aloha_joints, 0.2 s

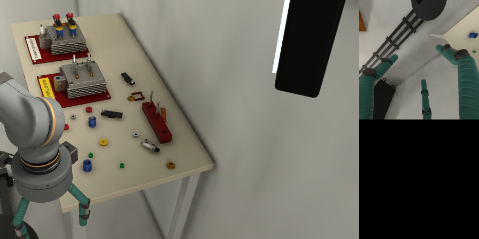R joints 93 -44 9 107 -21 75 -70, 254 -386 1065, 0 0 -100, -1 100 0, 117. Torso joints 777. Base. Camera 224 -830 1808, 40 59 -70, 89 -42 15
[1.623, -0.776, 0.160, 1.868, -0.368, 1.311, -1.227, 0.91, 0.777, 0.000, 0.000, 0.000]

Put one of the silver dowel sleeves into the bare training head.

[1.584, -0.836, 0.069, 1.979, -0.360, 1.287, -1.164, 0.60, 0.777, 0.000, 0.000, 0.000]
